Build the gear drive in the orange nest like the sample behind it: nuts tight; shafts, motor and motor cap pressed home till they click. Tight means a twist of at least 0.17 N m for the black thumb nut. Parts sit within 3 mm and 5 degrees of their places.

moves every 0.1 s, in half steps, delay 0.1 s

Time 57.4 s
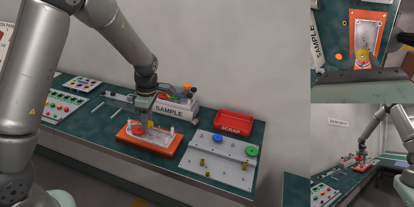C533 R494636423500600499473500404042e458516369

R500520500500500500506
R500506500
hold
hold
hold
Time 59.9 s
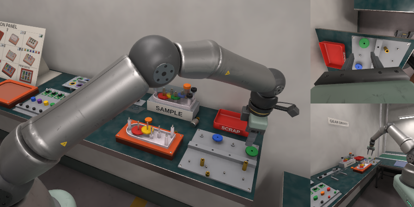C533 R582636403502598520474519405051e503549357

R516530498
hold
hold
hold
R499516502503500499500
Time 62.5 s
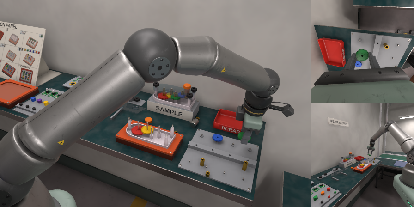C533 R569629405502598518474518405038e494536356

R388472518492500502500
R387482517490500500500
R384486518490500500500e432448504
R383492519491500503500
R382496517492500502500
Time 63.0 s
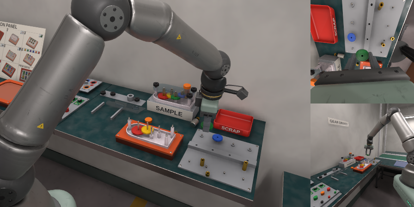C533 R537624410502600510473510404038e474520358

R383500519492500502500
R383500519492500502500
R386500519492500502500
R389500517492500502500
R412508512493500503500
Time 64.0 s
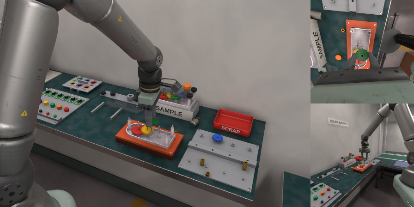C533 R497626417501600500473500404038e454511360

hold
hold
R501508503
R501518503499500502500
R500518500
R500516500e512504503
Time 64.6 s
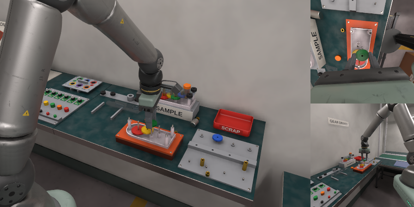C533 R498629417500600500473500404038e455512362

R500528500e516508508
R500542500e520514516
R500542500
R500530500500500500510
R500516500500500500506
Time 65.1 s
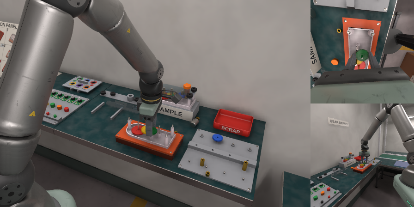C533 R498638417500600500473500404049e460515366

hold
hold
hold
hold
R500492500
R504480501500500500503
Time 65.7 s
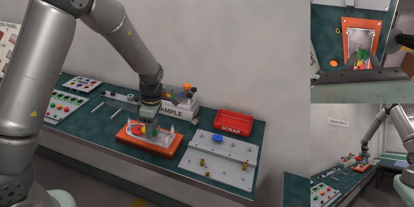C533 R498638417500600500473500404044e460515365

R528458502
R560442504
R589452505
R608474506
R618492505
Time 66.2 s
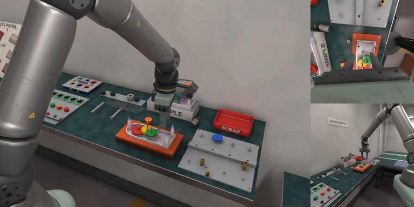C533 R516626418500600500473499404047e465517364

R619500503e567544512
R616508507e571552512
R615518506
R610534505
R599548504501500498500
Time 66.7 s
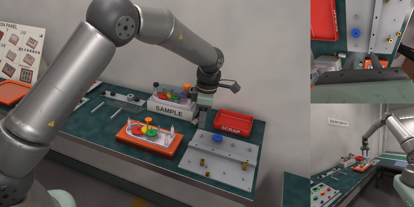C533 R548630419499600499473499404047e484533369

R568556503
R535556502
R512534503
hold
R500500500
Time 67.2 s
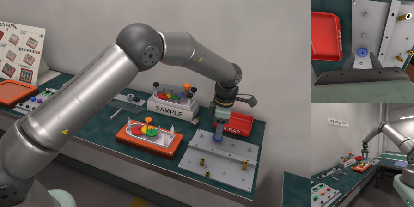C533 R558641420500600500473500404047e492543372

hold
hold
hold
R498514499
R498526499
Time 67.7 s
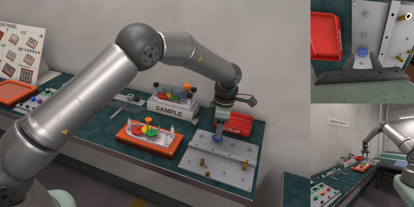C533 R558642419500600500473500404047e492544372

R500524500
R500514500
R500508500
hold
hold
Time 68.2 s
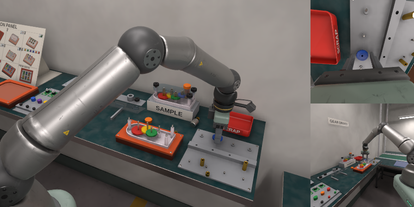C533 R558646419500600500473500404047e493545373

R500498500500500500460
R500498500500500500460
R500500500500500500460
R500500500500500500490
R500500500500500500490
R500500500500500500490
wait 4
R500486500
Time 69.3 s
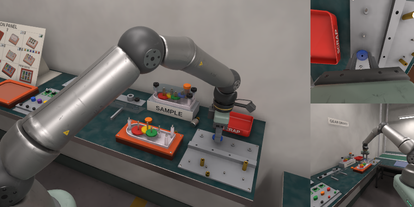C533 R558646419500600500473500404034e493545373

R496468499500498500500
R477440499500494500500
R450418499500488500500e459436475
R419422498500486500500
R394446496500486500500
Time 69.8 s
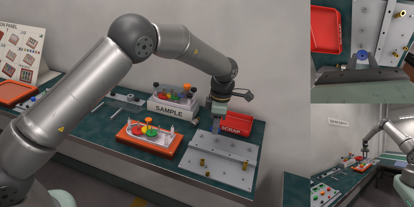C533 R550631419501600500479500402034e484532368

R380466498499484502500
R374478496499484502500
R374490496499484502500
R377496496499486502500
R403506497500488500500
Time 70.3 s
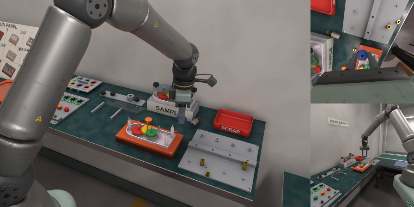C533 R517624418501600500494500400034e463515362

R435512499500492500500e476486489
R468510500499496502500
R491504499
hold
hold
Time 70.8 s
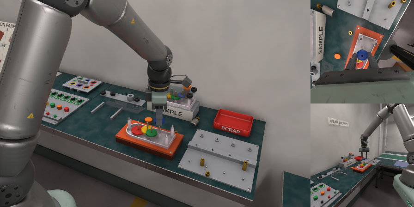C533 R504626418500600500499500400034e460513361

hold
hold
hold
R503500499
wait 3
R500508500
R498516499
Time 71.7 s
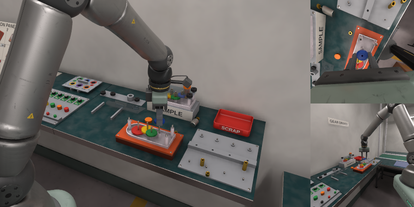C533 R505626418500600500499500400034e460514361

R498518499
R500516500
R499524502
R500534500
R500534500
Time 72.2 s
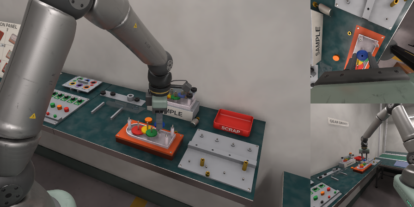C533 R504632418500600500499500400034e463516363

R500524500501500498510
R500512500501500498506
hold
hold
hold
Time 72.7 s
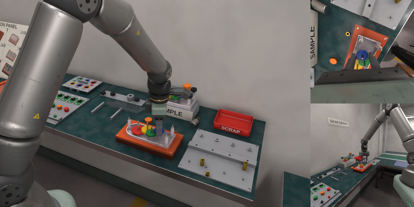C533 R505637418501600500499500400040e464517365

hold
R500488500
R500474500
R500462500
R507458497500500500483
R545466480
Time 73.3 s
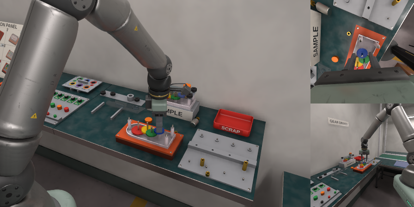C533 R505630418501600500499500400038e461514362

R586478459
R611492447
R618498445e560524480
R619500443
R620502441
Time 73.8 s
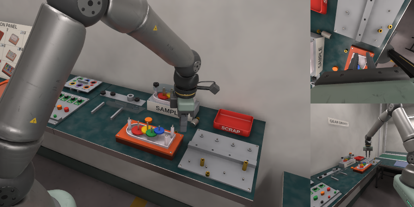C533 R531626405501600500499500400023e473519357

R619504443500500500500
R620508444
R619520443500500500500
R609534446
R579550462
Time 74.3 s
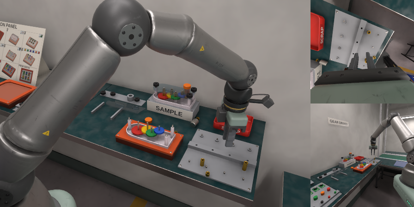C533 R564629389500600500499500400023e492534353

R546556478
R520536492
R506512499
hold
hold
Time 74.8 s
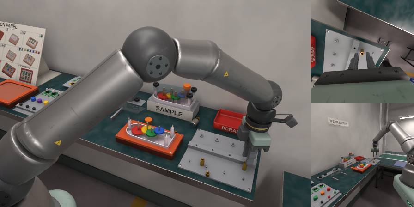C533 R573638385500600500499500400023e498540353

hold
hold
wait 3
R498512499
R498524499e508510496
R500520500e508510496
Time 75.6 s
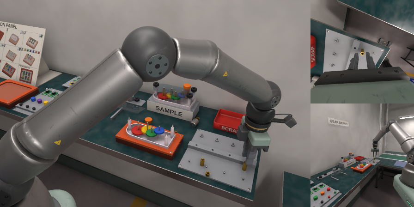C533 R573640385500600500499500400023e499541353

R500508500e504504498
R499506502
R500510500
hold
R500502500
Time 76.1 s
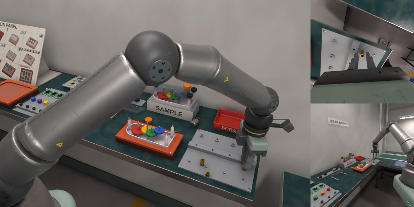C533 R573643385500600500499500400023e499542353

R500500500500500500477
hold
hold
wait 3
R500492500
R496478502
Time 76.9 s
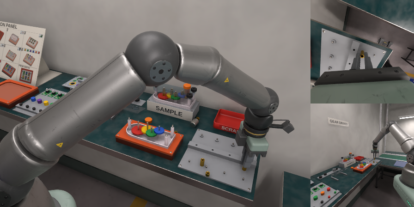C533 R573643385500600500499500400012e499542353

R479446510
R458420520
R427424533
R403444543
R391462549
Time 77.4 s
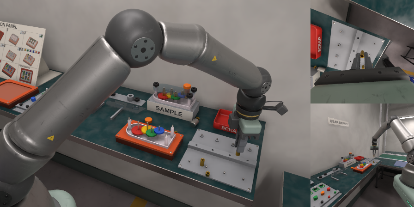C533 R560627391501600500499500400012e485527354

R387476552
R386488553e438458506
R385492552e443464505
R385496552
R385498552
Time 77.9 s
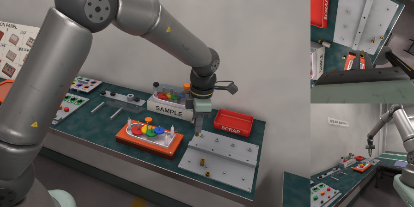C533 R529622405501600500499500400012e467515356

R385500552
R386500553
R386500553
R391500549
R413498540
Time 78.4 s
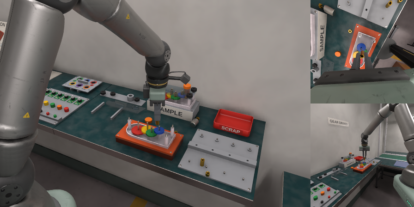C533 R497622420501600500499500400012e453510360

R440500527
R469500513
hold
R500500500
hold
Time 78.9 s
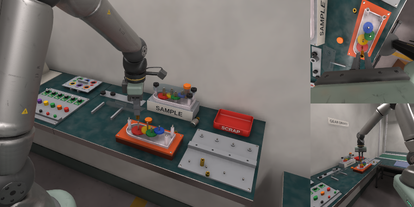C533 R485622425500600500499500400012e450510361

R500502500500500500508
R500508500
R500516500
R500516500501500498500
R501516498
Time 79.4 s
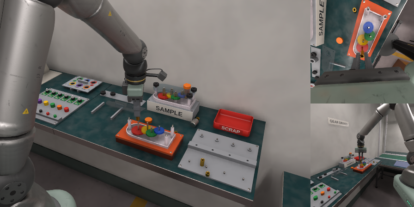C533 R485625425500600500499500400013e451510362

R500528500e518510510
R500542500
R502542501
R500532500500500500510
R500516500500500500505
